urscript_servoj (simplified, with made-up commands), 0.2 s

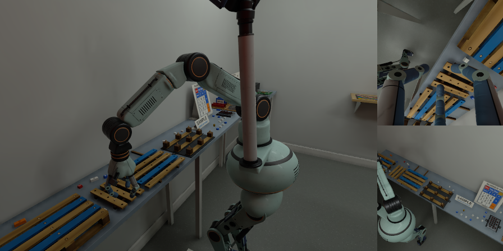R joints -65 49 74 -13 55 71, 267 549 917, 7 -4 -100, 100 3 7, 51, tips 0 -33 147, 29 17 147, -29 17 146. Torso joints 291. Base. Camera -295 974 1433, 51 -78 -37, -84 -54 -2
servoj([-1.1298, 0.8509, 1.2976, -0.2351, 0.9589, 1.2361])
rq_move(164)
set_thumb([0.000, -0.033, 0.147])
set_index([0.029, 0.017, 0.147])
set_middle([-0.029, 0.017, 0.146])
set_torso([0.291])
set_base([0.000, 0.000, 0.0000])

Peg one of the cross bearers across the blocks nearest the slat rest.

servoj([-1.1289, 0.8494, 1.2999, -0.2345, 0.9576, 1.2350])
rq_move(165)
set_thumb([0.000, -0.034, 0.147])
set_base([-0.001, 0.007, 0.0000])
